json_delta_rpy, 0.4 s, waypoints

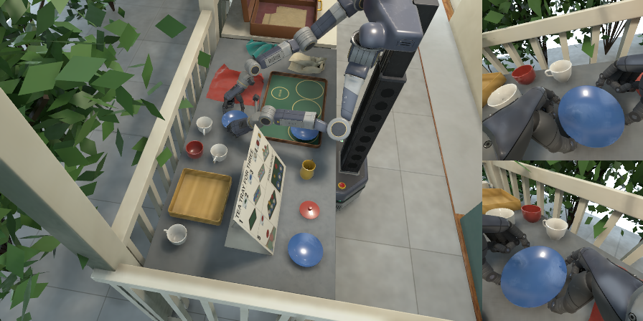R 604 201 24, -15 40 -91, 94 34 0, 49, tips 15 3 124, 15 91 125, 7 44 74, -10 40 66, -21 39 60. L 564 310 24, 15 -39 -91, -94 -35 0, 49, tips 15 -3 124, 15 -90 125, 6 -44 74, -9 -40 66, -22 -39 60. Base. Camera 371 1348 1270, 10 -56 -82, -99 -17 0

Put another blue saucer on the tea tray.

{"right": {"position": {"x": -0.8, "y": 1.3, "z": 13.7}, "grip": 0.51, "thumb": {"thumb_x": 0.3, "thumb_y": 0.2, "thumb_z": 0.0}, "index": {"index_x": -0.1, "index_y": -0.7, "index_z": 0.0}, "middle": {"middle_x": -0.8, "middle_y": -0.5, "middle_z": -0.4}, "ring": {"ring_x": 0.0, "ring_y": 0.0, "ring_z": 0.2}, "little": {"little_x": 0.2, "little_y": 0.2, "little_z": 0.1}}, "left": {"position": {"x": 0.7, "y": -1.7, "z": 12.1}, "rotation": {"roll": 0.1, "pitch": 0.0, "yaw": 0.0}, "thumb": {"thumb_x": 0.3, "thumb_y": -0.2, "thumb_z": 0.0}, "index": {"index_x": -0.1, "index_y": 0.0, "index_z": 1.0}, "middle": {"middle_x": 0.0, "middle_y": 0.0, "middle_z": 0.1}, "ring": {"ring_x": 0.0, "ring_y": 0.0, "ring_z": 0.1}, "little": {"little_x": 0.2, "little_y": 0.2, "little_z": -0.4}}, "base": {"forward": -0.2, "left": 0.1, "turn_left": 0.0}}
